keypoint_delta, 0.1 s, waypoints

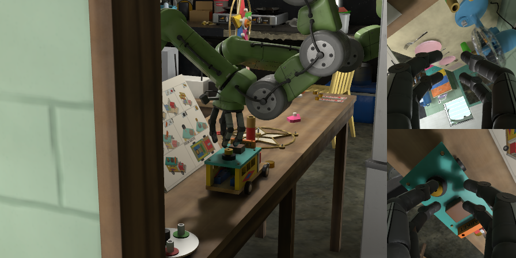R 88 524 1738, -7 100 -3, -48 -1 88, 35, tips 19 -26 147, 18 25 147, -18 25 146, -18 -25 147. L -226 354 1640, -65 71 28, -68 -38 -62, 25, tips 18 20 147, 18 -21 147, -18 -20 146, -18 20 147. Base. Camera 677, 0 27 96, 100 1 0

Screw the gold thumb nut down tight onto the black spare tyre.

R496500505519500502490500491t500500499i500501499m500499500r500499500 L500500500498498497504502503t500500500i500499500m500501500r500500500 B500500500
